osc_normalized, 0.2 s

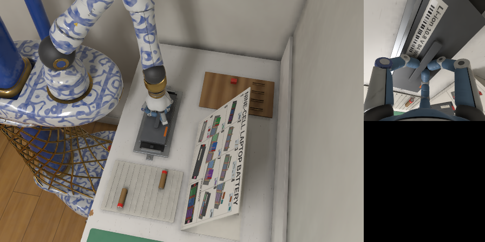R 379 12 31, 6 -2 -100, 100 -1 6, 16, tips 0 -19 131, 11 9 130, -11 9 130. Base. Camera 566 -728 1213, -8 53 -85, 99 17 2

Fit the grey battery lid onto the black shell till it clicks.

[0.003, 0.005, -0.028, 0.000, 0.000, 0.000, 0.98, 0.000, 0.000, 0.000, 0.000, 0.000, 0.000, 0.000, 0.000, 0.000, 0.000, 0.000, 0.000]
